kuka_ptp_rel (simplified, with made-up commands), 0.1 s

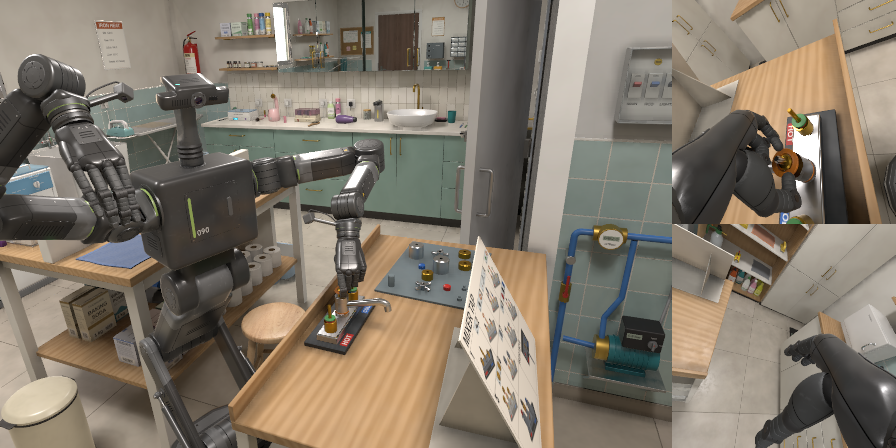R joints 139 65 -83 100 -82 106 -144, 368 -342 464, 0 0 -100, 100 0 0, 96, tips 15 -12 123, 21 106 124, 4 106 125, -13 107 122, -28 104 102. L joints 102 57 -109 123 77 -47 30, 399 143 102, -9 -2 -100, -74 67 6, 18, tips 17 -23 107, 17 -68 108, 6 -45 63, -10 -43 56, -22 -41 51. Torso joints 327. Base. Camera 1116 -592 703, -65 66 -37, 72 69 -4

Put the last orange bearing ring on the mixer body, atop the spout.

L: PTP_REL {A1 -0.42, A2 -0.13, A3 -0.10, A4 -0.21, A5 -0.45, A6 0.28, A7 0.07}
L: GRIP(3.5)
